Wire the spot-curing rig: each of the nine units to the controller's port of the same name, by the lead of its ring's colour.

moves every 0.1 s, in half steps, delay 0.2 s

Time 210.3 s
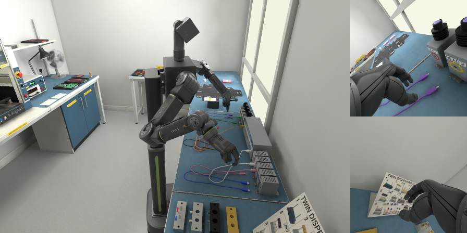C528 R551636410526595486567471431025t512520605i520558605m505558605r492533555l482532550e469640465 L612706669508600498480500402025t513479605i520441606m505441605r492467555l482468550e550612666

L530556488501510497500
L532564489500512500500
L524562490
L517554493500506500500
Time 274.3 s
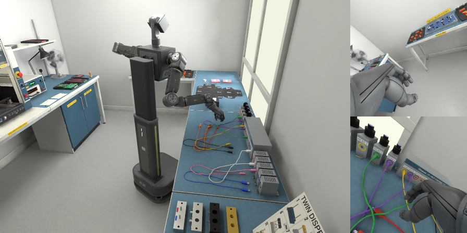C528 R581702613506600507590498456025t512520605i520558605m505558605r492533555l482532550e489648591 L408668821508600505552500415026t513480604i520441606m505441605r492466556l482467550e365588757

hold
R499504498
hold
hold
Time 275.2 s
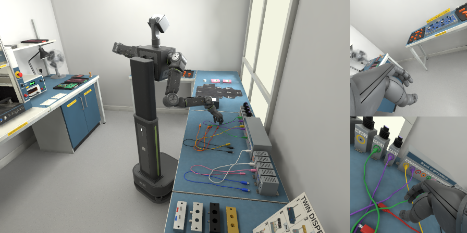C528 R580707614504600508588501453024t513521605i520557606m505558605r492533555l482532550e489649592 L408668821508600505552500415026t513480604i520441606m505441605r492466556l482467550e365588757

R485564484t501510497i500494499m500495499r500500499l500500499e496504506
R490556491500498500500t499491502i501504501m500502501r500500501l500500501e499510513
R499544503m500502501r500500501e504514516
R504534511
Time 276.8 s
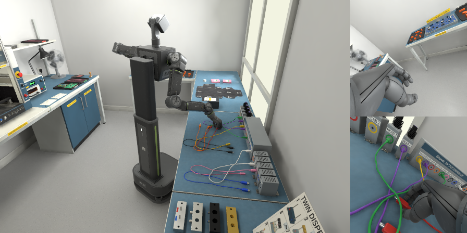C528 R582723621504600508589500455018t513524604i520555605m505554605r492534555l482533550e494655599 L408668821508600505552500415026t513480604i520441606m505441605r492466556l482467550e365588757

Rr500500497
Rt500502500i500499500m500499500l501500498
Rt500500501r500500498
Rt501504499i500498500m500498500r500500498l500500498
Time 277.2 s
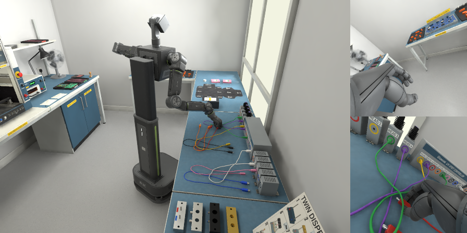C528 R582723622504600508589500455008t513530603i519551604m505551604r492534553l482533548e494656599 L408668821508600505552500415026t513480604i520441606m505441605r492466556l482467550e365588757

Rt502512496i499494498m500494498r500500498l500500498
Rt502517494i499491498m500491497r500500498
Rt502516494r500501498l500501498
Rt502516494i499491497
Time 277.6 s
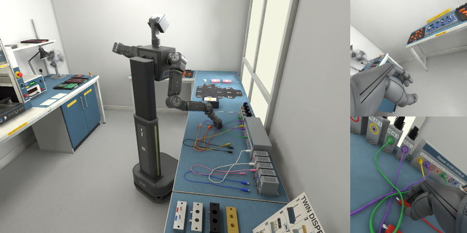C528 R582723622504600508589500455008t513530603i519551605m505551604r492534551l482533546e494656599 L408668821508600505552500415026t513480604i520441606m505441605r492466556l482467550e365588757

Rt502517493m499491496r500501498
Rl500501499
Ri499491497r500501499
hold
hold
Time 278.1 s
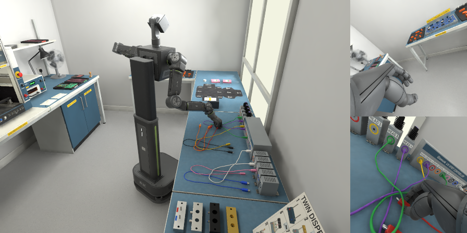C528 R582723622504600508589500455007t513531603i520550605m505550604r492535548l482535543e494656599 L408668821508600505552500415026t513480604i520441606m505441605r492466556l482467550e365588757

R493500483
R485498467
R479488457
R479476457e477470464
R487452467e483470462
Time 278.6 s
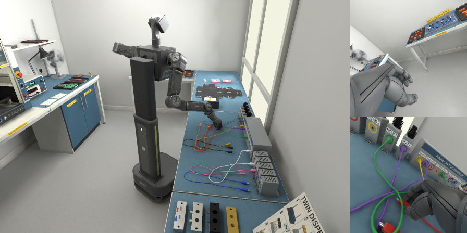C528 R581723620504600508589501455007t513531603i520550605m505550604r492535548l482535543e493655598 L408668822508600505552500415026t513480604i520441606m505441605r492466556l482467550e365588757

R497432475500504500500e490470465
R516420474500514500500e502480473
R532418466500524500500e518490484
R547432456500536500500e532506498
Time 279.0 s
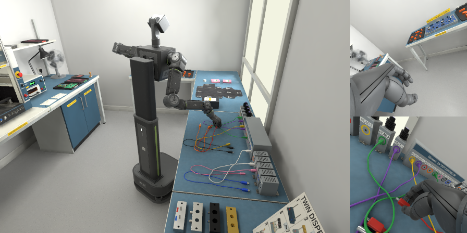C528 R579716615504600508589500454007t513531603i520550605m505550604r492535548l482535543e490651593 L408668821508600505552500415026t513480604i520441606m505441605r492466556l482467550e365588757

R555448448500542500500e543516511
R558468445500548500500e551524521
R556482446498550501500e556528527
R552492447498552501500e557528531
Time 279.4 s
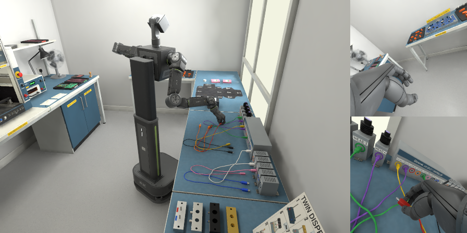C528 R586705608505600508579501439007t513531603i520550605m505550604r492535548l482535543e494650592 L408668821508600505552500415026t513480604i520441606m505441605r492466556l482467550e365588757

R547498451498552501500
R543500457500550500500
R544496459499550498500e555534558
R542494464499548496500e549568646
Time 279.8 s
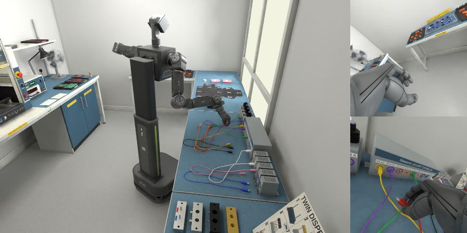C528 R594704600507600506560501420007t513531603i520550605m505550604r492535548l482535543e502654596 L408668821508600505552500415026t513480604i520441606m505441605r492466556l482467550e365588757

R529498471497548499500e550570674
R517506478499546503500e556556680
R510510483500548504500e567530652
R509508486499548503500e572512628
